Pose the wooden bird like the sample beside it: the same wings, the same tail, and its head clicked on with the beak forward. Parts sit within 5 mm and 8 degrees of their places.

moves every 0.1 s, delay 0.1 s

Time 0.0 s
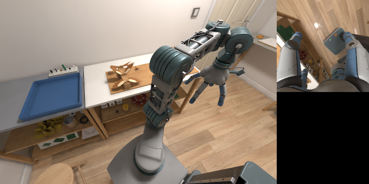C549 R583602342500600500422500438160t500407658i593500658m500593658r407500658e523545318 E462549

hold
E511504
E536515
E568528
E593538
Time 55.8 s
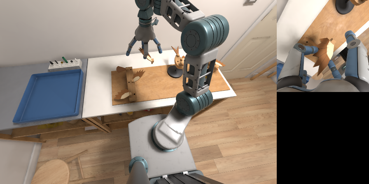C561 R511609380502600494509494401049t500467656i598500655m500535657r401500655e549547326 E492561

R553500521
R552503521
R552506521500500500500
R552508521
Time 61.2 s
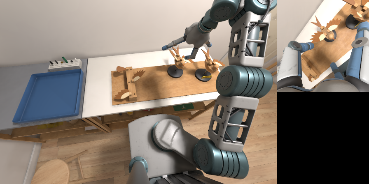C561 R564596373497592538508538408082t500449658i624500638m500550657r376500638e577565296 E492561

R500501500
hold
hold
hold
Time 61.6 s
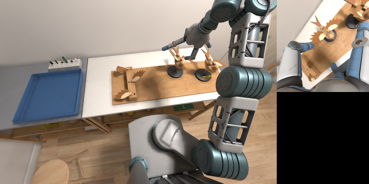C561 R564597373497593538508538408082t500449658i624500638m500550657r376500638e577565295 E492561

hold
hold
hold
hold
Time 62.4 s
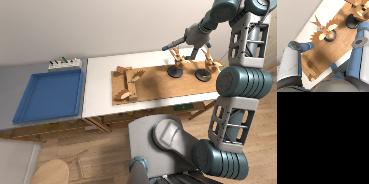C561 R564597373497593537508538408082t500449658i624500638m500550657r376500638e577565295 E492561

done
